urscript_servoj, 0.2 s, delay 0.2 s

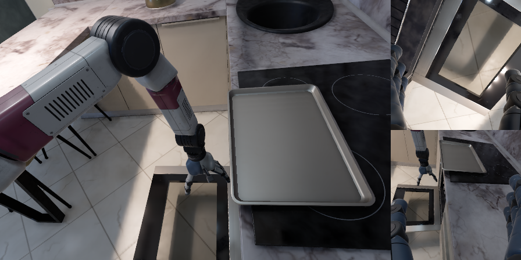R joints 153 62 59 131 -23 -18 22, 511 -45 1081, 20 93 -32, 96 -12 26, 126, tips 0 -75 145, 23 74 147, 0 74 147, -23 74 147. L joints 136 50 -15 95 26 -12 -53, 448 537 597, 11 -11 -99, -91 -41 -6, 126, tips 0 76 145, 23 -74 147, 0 -74 147, -23 -74 147. Torso joints 96. Camera 538 130 1297, -15 69 -71, 99 8 -14
servoj([2.6757, 1.0752, 1.0350, 2.2921, -0.4041, -0.3137, 0.3910]) # right
rq_move(0) # right
set_thumb([0.000, -0.075, 0.145]) # right
set_index([0.023, 0.074, 0.147]) # right
set_middle([0.000, 0.074, 0.147]) # right
set_ring([-0.023, 0.074, 0.147]) # right
servoj([2.3751, 0.8641, -0.2658, 1.6657, 0.4579, -0.2095, -0.9230]) # left
rq_move(0) # left
set_thumb([0.000, 0.076, 0.145]) # left
set_index([0.023, -0.074, 0.147]) # left
set_middle([0.000, -0.074, 0.147]) # left
set_ring([-0.023, -0.074, 0.147]) # left
set_torso([0.096])

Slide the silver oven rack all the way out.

servoj([2.6732, 1.0755, 1.0365, 2.2917, -0.4034, -0.3138, 0.3894]) # right
servoj([2.3348, 0.9938, -0.1415, 1.6476, 0.4215, -0.0743, -0.9988]) # left
